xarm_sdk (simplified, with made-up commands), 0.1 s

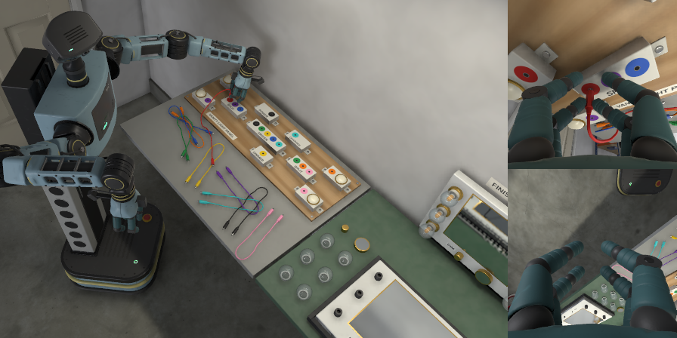R 321 -459 389, 0 0 -100, 0 100 0, 20, tips 19 -18 131, 19 18 131, -19 18 131, -19 -18 131. L 524 413 63, -28 -4 -96, 16 -99 -1, 21, tips 19 19 131, 19 -19 131, -19 -15 130, -19 7 127. Base. Camera 626 -1105 1500, 1 62 -79, 99 8 7
right.set_servo_cartesian([321.3, -459.1, 389.1, 179.9, 0.0, -180.0])
right.set_gripper_position(153)
right.move_thumb(18.6, -17.9, 131.3)
right.move_index(18.6, 18.3, 131.2)
right.move_middle(-18.6, 18.3, 131.2)
right.move_ring(-18.6, -18.3, 131.2)
left.set_servo_cartesian([523.8, 412.8, 62.9, -179.7, 16.5, 9.3])
left.set_gripper_position(163)
left.move_thumb(18.6, 18.8, 131.3)
left.move_index(18.6, -18.9, 131.0)
left.move_middle(-18.6, -14.9, 129.5)
left.move_ring(-18.6, 7.1, 126.8)
base.move(0.0, 0.0, 0.0)

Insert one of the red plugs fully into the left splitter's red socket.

right.set_servo_cartesian([322.0, -458.2, 389.4, 180.0, 0.0, -180.0])
right.move_thumb(18.6, -18.1, 131.3)
right.move_index(18.6, 18.6, 131.4)
right.move_middle(-18.6, 18.6, 131.4)
right.move_ring(-18.6, -18.6, 131.4)
left.set_servo_cartesian([523.8, 413.1, 55.5, -179.8, 16.2, 9.3])
left.set_gripper_position(162)
left.move_index(18.6, -18.2, 131.0)
left.move_middle(-18.6, 2.7, 122.2)
left.move_ring(-18.6, -7.0, 119.4)
base.move(0.1, -0.1, 0.0)
